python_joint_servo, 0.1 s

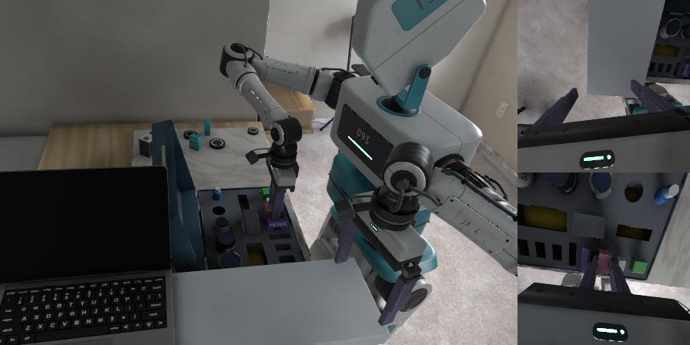R joints 100 34 -102 132 -87 80 110, 295 -102 941, -1 0 -100, -22 -98 0, 25. L joints 128 68 -96 114 116 -111 50, 350 320 1147, 0 0 -100, 0 -100 0, 128. Torso joints 384. Base. Camera 770 664 1749, -38 -70 -61, -91 40 10
right.servo_j([1.751, 0.586, -1.781, 2.306, -1.524, 1.391, 1.916])
right.gripper.move(0.025)
left.servo_j([2.238, 1.184, -1.673, 1.984, 2.026, -1.934, 0.872])
left.gripper.move(0.128)
torso.move(0.384)
base.move(0.000, 0.000, 0.000)

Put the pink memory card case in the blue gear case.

right.servo_j([1.739, 0.585, -1.792, 2.307, -1.546, 1.383, 1.920])
right.gripper.move(0.000)
